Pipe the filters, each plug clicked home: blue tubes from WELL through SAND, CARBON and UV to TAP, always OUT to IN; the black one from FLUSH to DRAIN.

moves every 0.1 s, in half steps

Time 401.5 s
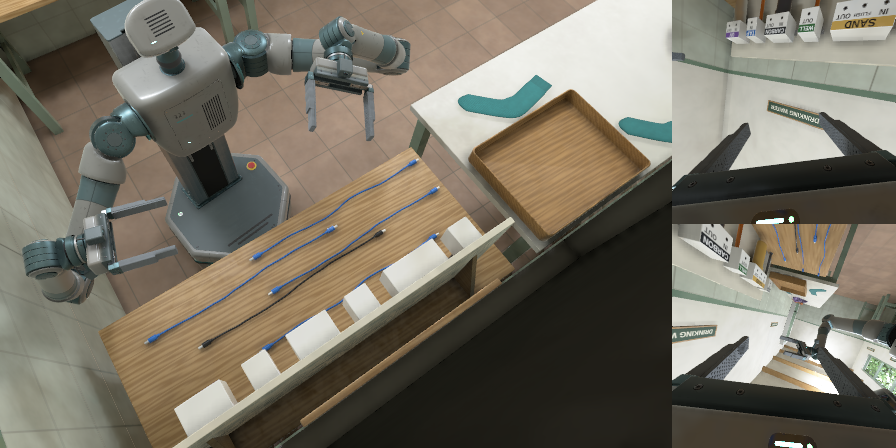C567 R412740351594507534465516592128e321815336 L509713394504507400594534506128e550766503

R500498503 L500498503
R500494503 L500494503
R499484501e503486500 L500484503e500488497
R497470503e501472501 L497470503e500474497
R497454503e501456501 L497452503e500456500
R499440504e501442499 L497438503e500444497
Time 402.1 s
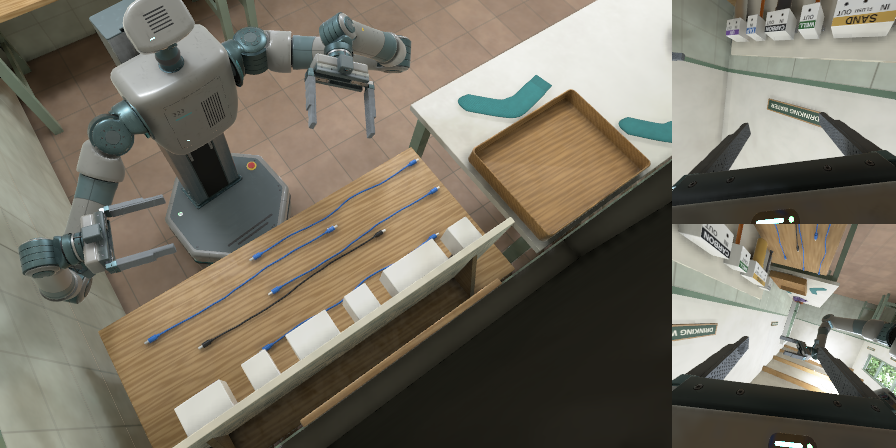C567 R411736351594507534465515592128e321811336 L509709394504507400594534506128e550763502

R500430503e503432494 L499428504e500436494
R500432503e501434496 L500432503e500440494
R499434501e501438496 L499436501e500442497
R499442501e501446499 L499444501e500448500
R499444501e503448500 L497446503e500450500
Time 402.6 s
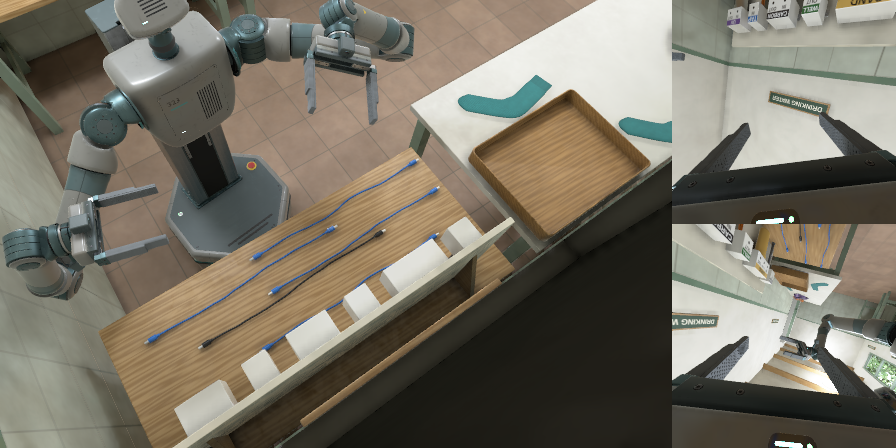C567 R411723351594507534465515592128e321798335 L509695394504507400594534506128e550750502

R500444503e503448500 L499444504e500448500
R500446503e503448500 L499444504e500450500
R499446504e503448500 L500446503e500450497
R499446504e501450501 L500446503e501452499
R499446501e501448501 L499446501e500450500
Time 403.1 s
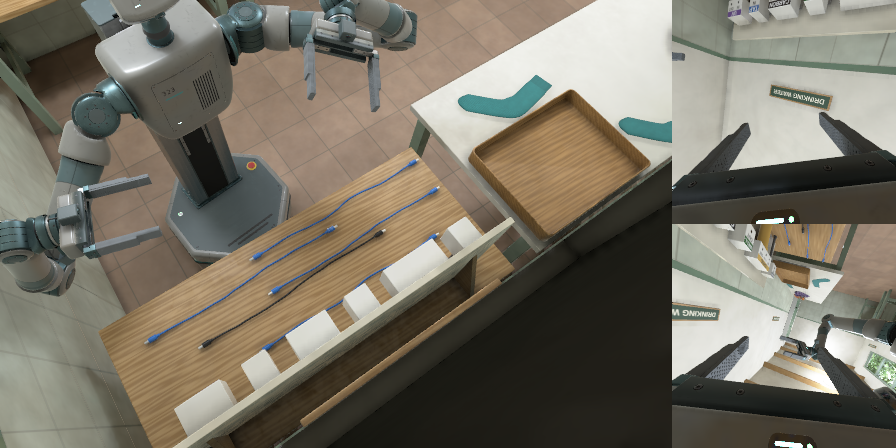C567 R412712351594507534465515592128e321787336 L509685394504507400594534506128e550739502

R499452501e501454504 L497452503e500454503
R499464501e503466506 L499466504e500466503
R499480504 L500480503e500480503
L500492503e499492499
hold
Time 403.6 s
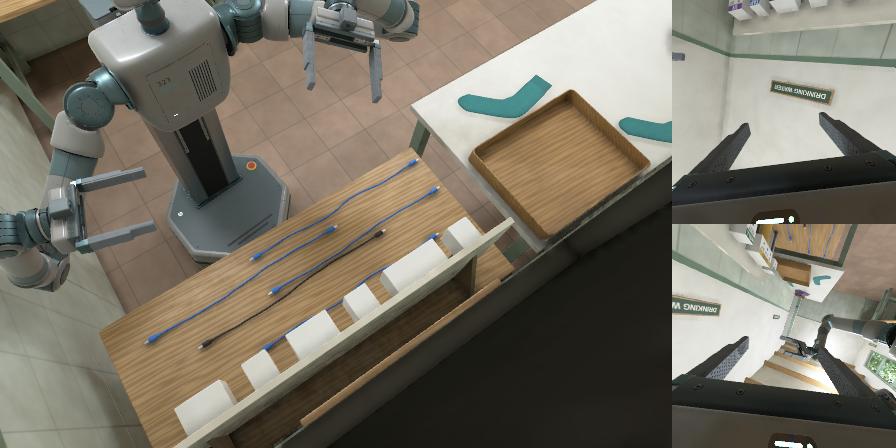C567 R411706351594507534465515592128e321781337 L509678394504507400594534506128e550732503

hold
hold
hold
hold
B503506493
B510517477
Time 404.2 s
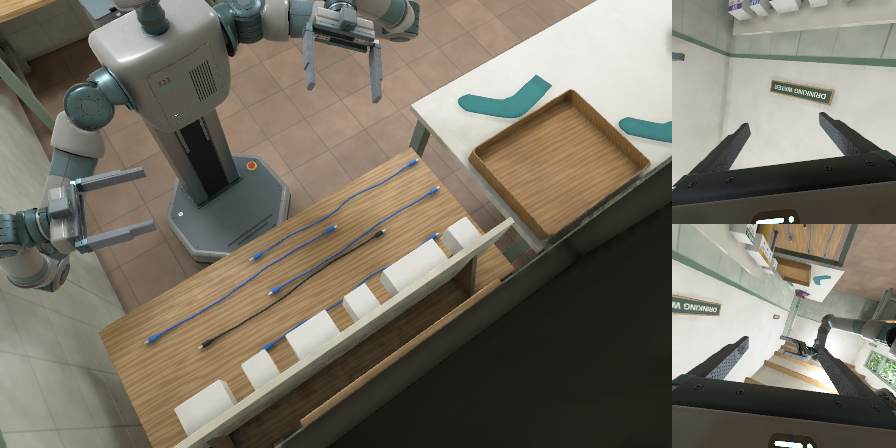C567 R411706351594507534466515593128e321780337 L508678393503507400594534506128e551732502

B518530460
B523537451
B522536454
B516526466
R489498503 B506511484
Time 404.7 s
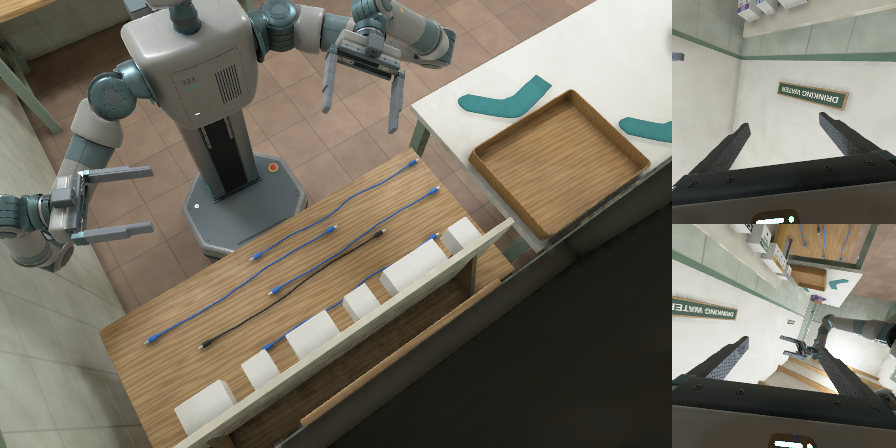C567 R413706350598508519480515597128e319781351 L516679378488507401593534491128e572732478

hold
hold
hold
hold
hold
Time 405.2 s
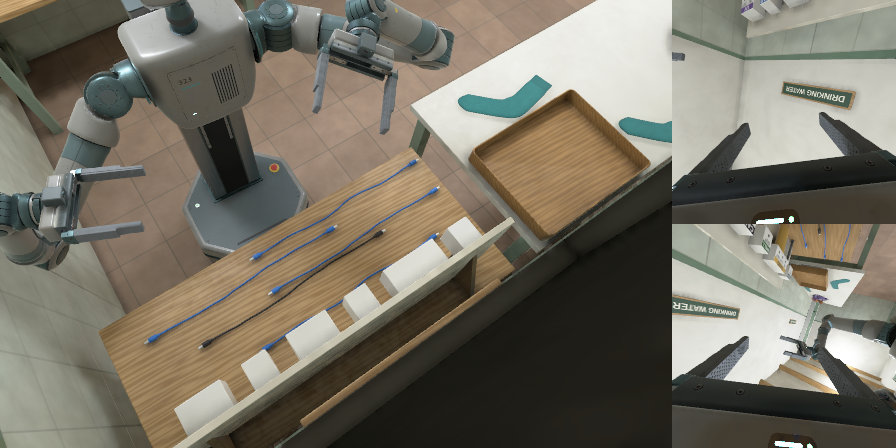C567 R409706351598507518481516597128e318780352 L512678377487507401594533490128e572732477

hold
hold
hold
hold
hold
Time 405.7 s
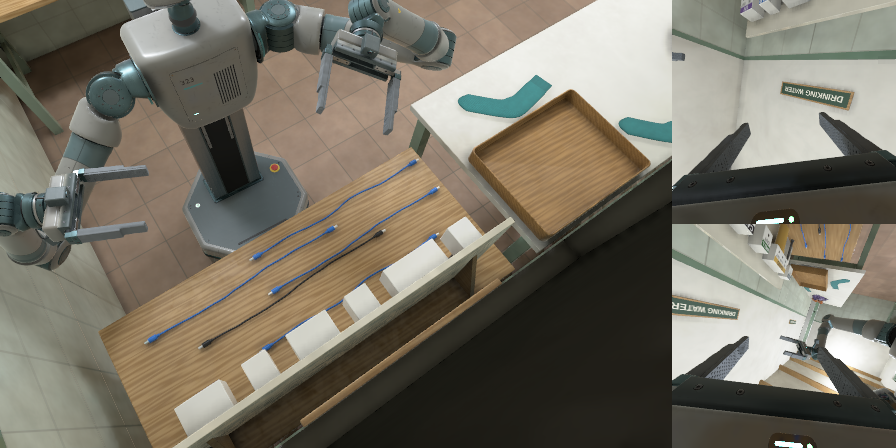C567 R410706351598507518481516597128e318780351 L513678377487507401594534490128e572732477

hold
hold
hold
hold
L499494501499500501500
L501488499496500501500
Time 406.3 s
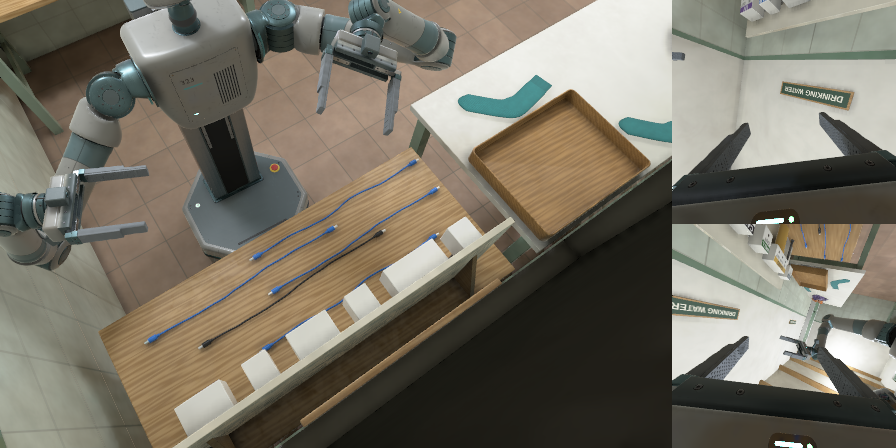C567 R410706351598507518481515597128e318780351 L513678377487507401594534490128e572732477

L503480494492500503500e500502500
L503472489487500504500e499502496
L503462486483500506500e500500500
L503454483480500508500e499498496
L503446483477500508500e500502494
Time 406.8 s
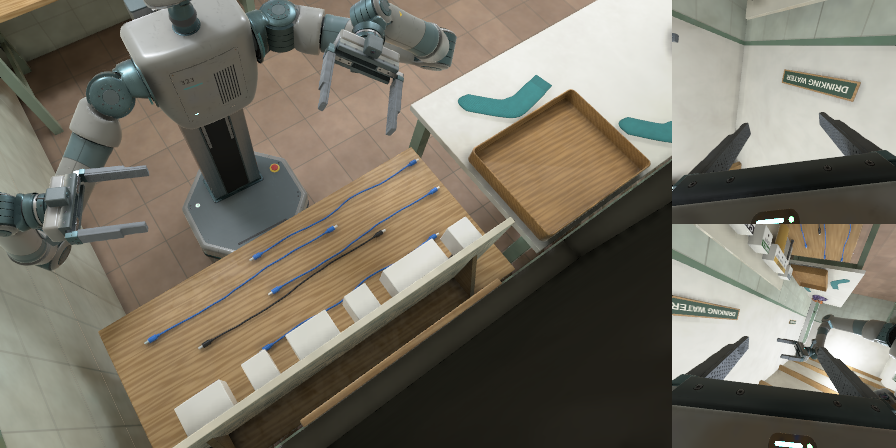C567 R410706351598507518481515597128e318781351 L514671374487496401592536487128e572732477

L504438482472502508500e497502492
L501434482469502508500e499500493
L499428484466504506500e500502494
L496426487465506504500e499502490
L490426490462508501500e499504490
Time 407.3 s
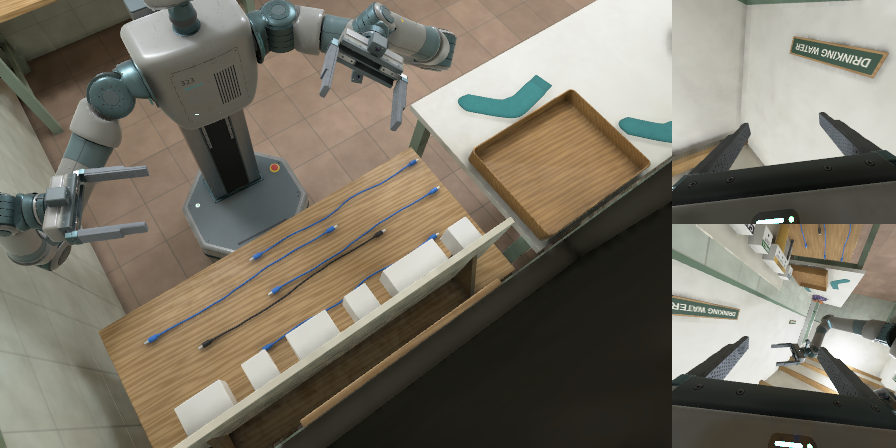C567 R410706351598507518481515597128e318781351 L514658370485474404590536476128e572731476

L484428493460512500500e497502489
L476434496459514496500e499504490
L466442503460518491500e497502489
L455454506460520486500e497502489
L445470507463524480500e496500487
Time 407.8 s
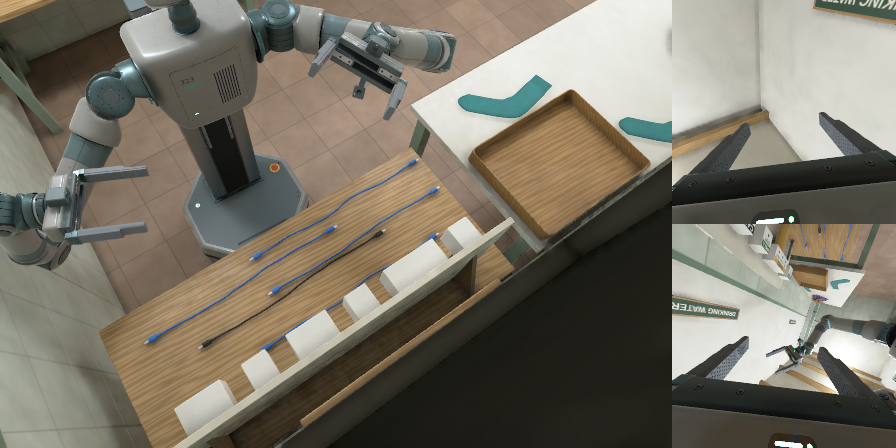C567 R410706351598507518481515597128e318780352 L508646369473450417588523458128e572731474

L432488508467526473500e496498487
L422510507473530467500e499502490
L414536507479532462500e496498487
L408562504486532455500
L407594500494534449500
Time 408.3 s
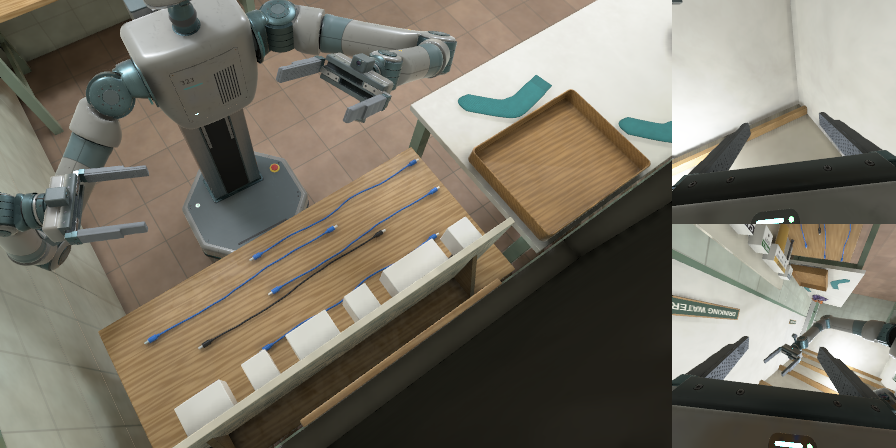C567 R410706350598507518481515597128e318780351 L491651369444449435578493438128e571730472

L409624494503532443500e497498489
L419654490510532439500e496502484
L432684486518530434500e496500484
L452710483527526431500e497498489
L475730483535520428500e496494487
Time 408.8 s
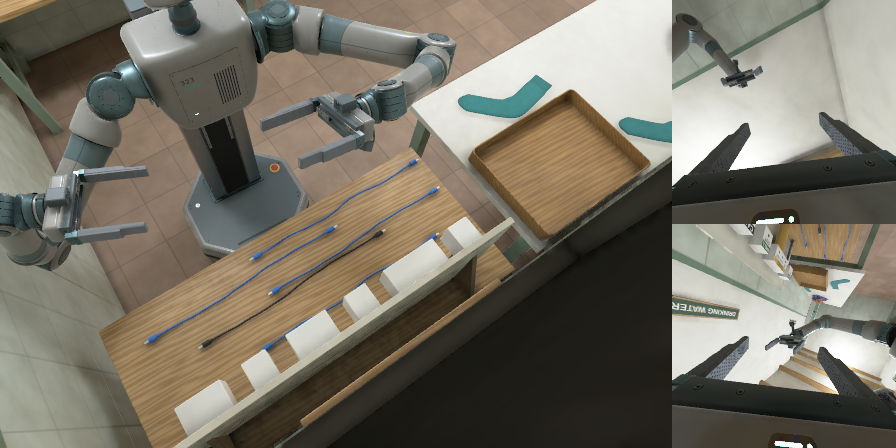C567 R410706350598507518481515597128e318780351 L477685366416486447555471422128e570730470

L503746486544514425500e497490492
L533754490550508422500e496492487
L564758496554502421500e496492487
L591760506558498419500e496490487
L607762526561494414500e494480486
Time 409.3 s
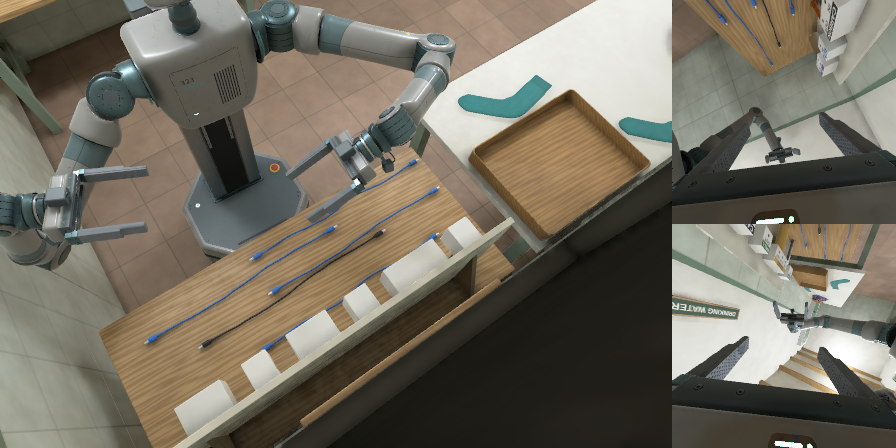C567 R410706351598507518481515597128e318780352 L486738364423548457536478410128e570730468

L615752550558494411500e493470484
L620730569555496411500e494466489
L629698581550498414500e493462487
L639668588547498417500e492460486
L647636591542496421500e493464490
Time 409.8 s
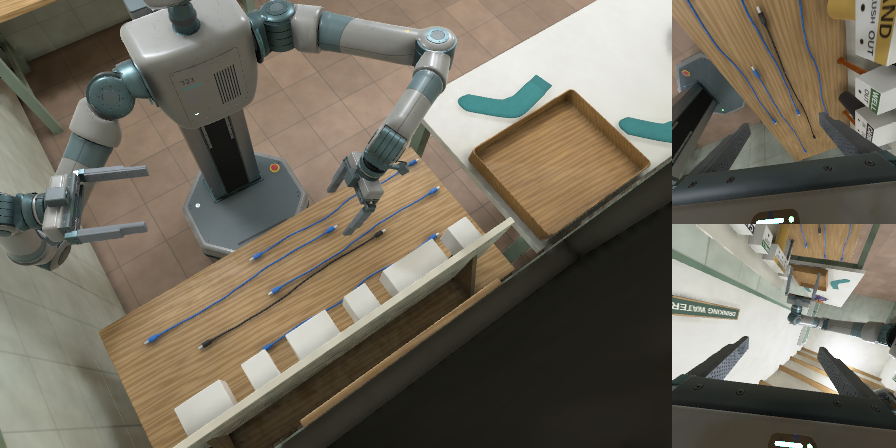C567 R410706351598507518481515597128e318780351 L512782378468593483530493405128e569724467

L651608592540494424500e494466494
L650580591535494428500e493466493
L646558586531494432500e493468493
L637536581528494435500e493470493
L627520574525494441500e493472493
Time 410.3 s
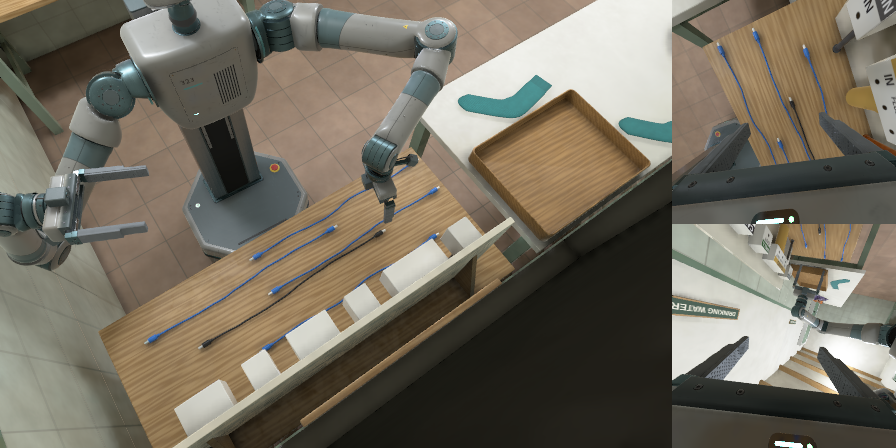C567 R410706351598507518481515597128e318780352 L542797396515599506533500406128e569717467

L615508567523494446500e494476494
L602498559518494453500e493478493
L586492552516496459500
L574488545513496465500
L561486538511498469500
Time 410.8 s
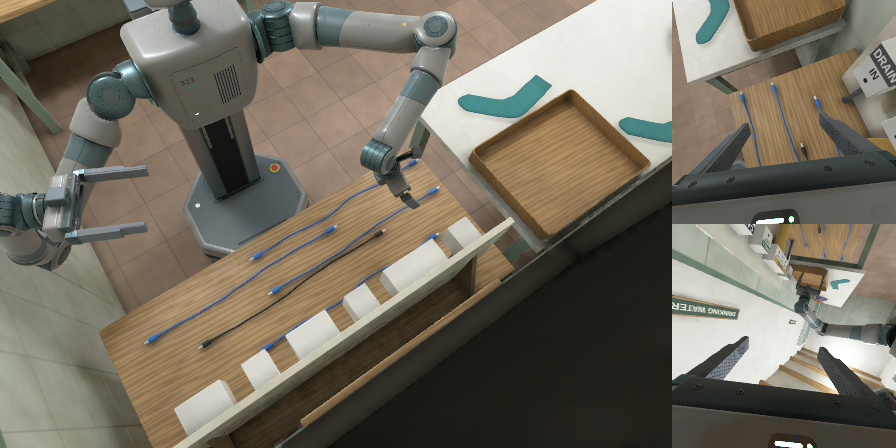C567 R410706351598507518481515597128e318780351 L561797407544588518537501407128e568713468

L548486531509498475500
L534488523506498480500e496490493
L521492516
L511494508
hold
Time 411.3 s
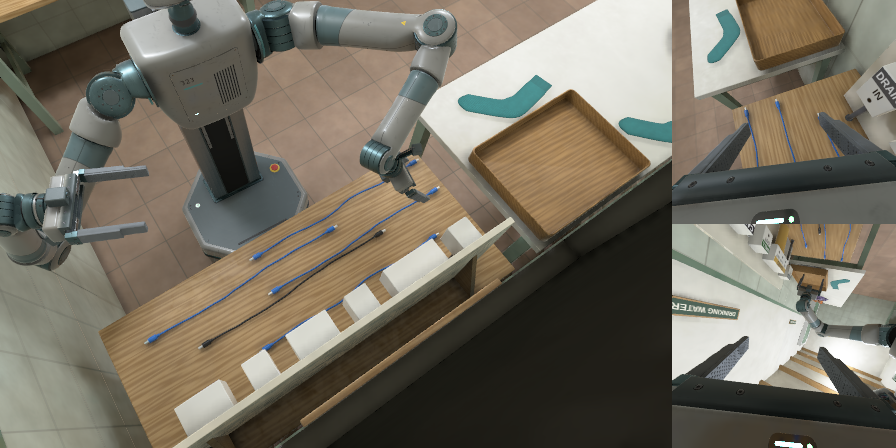C567 R410706350598507518481515597128e318780351 L567795410553582522538500408128e567712468

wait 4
L499498504
hold
hold
hold
R503506500500500503500
R507518496501498504477 L500502500500500500477
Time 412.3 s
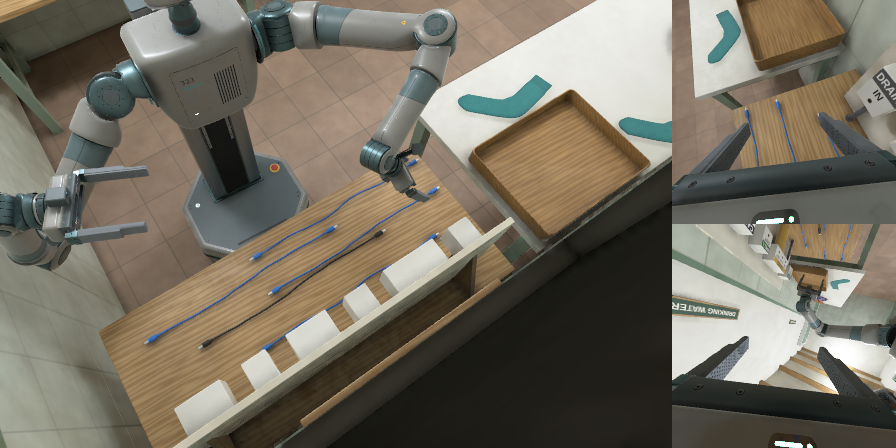C567 R410706350598507518481515597128e318780351 L567795411553582522538500408128e568712468

R514536489503496508500 L503506497
R520556480504494513460 L506512494499500499460
R528578472506492520477 L508518492499502499477
R535598465504490527500 L511522489496502499500
R541612459504488533500 L511524486
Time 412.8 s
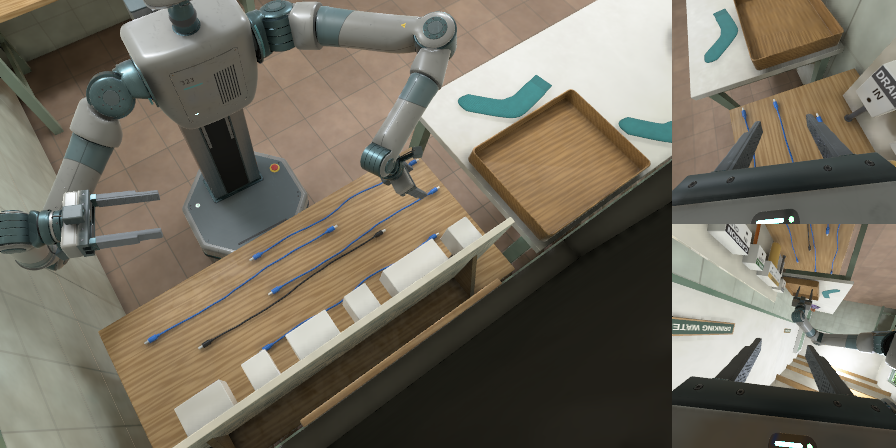C567 R415718346596516523475510596082e319783352 L568797409553582521538499407082e567713467

R542620458503488537478 L511526486497502500478
R544622456499486541500e533490479 L511526486497502500500
R544622456496486544477e542486472 L513526484497502500477
R544620456491486545500 L514528486496502499500
R542620458489488545495 L514530486496502499495
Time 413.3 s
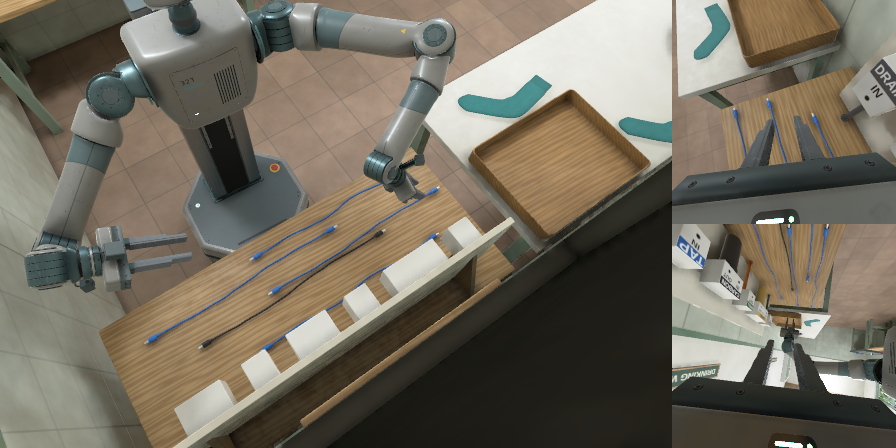C567 R424743336585542532463502593037e326781348 L571803405554582519537497407037e568716465

R541616459486488545500 L514528486496504499500
R540610460482488544500e548464466 L511528486
R537606460479488544500e540454466 L513528484
R535602462476488544500e537446466 L513528484497502500500
R534598463475488542500e538446467 L513526484
